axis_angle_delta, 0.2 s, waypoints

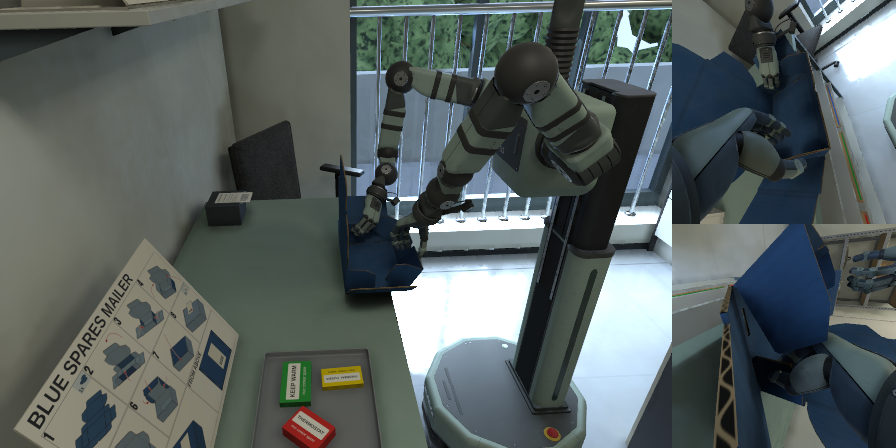R 494 -108 37, 62 2 -78, -4 100 0, 0, tips 13 32 104, 18 42 105, 3 42 104, -10 42 102. L 382 129 125, -2 8 -100, -52 85 8, 38, tips 13 -16 104, 18 -64 105, 3 -70 105, -10 -70 102. Base. Camera 599 1022 693, -3 -88 -48, -100 5 -2

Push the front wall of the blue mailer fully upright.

right position: -0.1 -0.1 -0.3; rotation: 0.09 0.96 -0.28 0.5; thumb: 0.9 2.8 -1.5; index: -0.2 -1.9 -1.0; middle: 0.1 -0.5 -0.2; ring: 0.1 -0.5 -0.2
left position: -2.3 1.8 -1.7; rotation: 0.13 0.29 0.95 5.8; gripper: 4.7; thumb: -0.1 0.7 0.0; index: 0.0 -0.5 0.0; middle: 0.0 0.0 0.0; ring: 0.0 0.0 0.0
base: 0.0 0.0 0.0
